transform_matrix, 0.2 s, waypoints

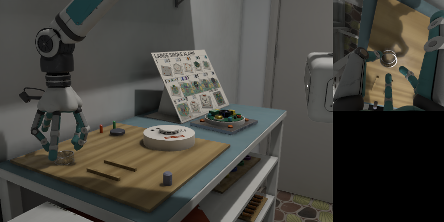R 719 69 59, 0 0 -100, -67 -74 0, 58, tips 0 -37 147, 112 -37 129, 21 30 146, -22 30 146, -109 -35 133. Base. Camera 187 655 326, 38 -90 -23, -92 -39 0
matrix: 0.739 -0.674 -0.003 0.719 -0.674 -0.739 0.002 0.069 -0.003 0.000 -1.000 0.059; gripper: 0.058; thumb: 0.000 -0.037 0.147; index: 0.112 -0.037 0.129; middle: 0.021 0.030 0.146; ring: -0.022 0.030 0.146; little: -0.109 -0.035 0.133
base: 0.000 0.000 0.000

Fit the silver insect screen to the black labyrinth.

matrix: 0.745 -0.668 -0.004 0.719 -0.668 -0.745 0.003 0.069 -0.005 0.000 -1.000 0.055; gripper: 0.056; thumb: 0.000 -0.036 0.147; index: 0.112 -0.036 0.130; middle: 0.021 0.030 0.147; ring: -0.021 0.029 0.147; little: -0.112 -0.037 0.129
base: 0.001 0.000 0.000
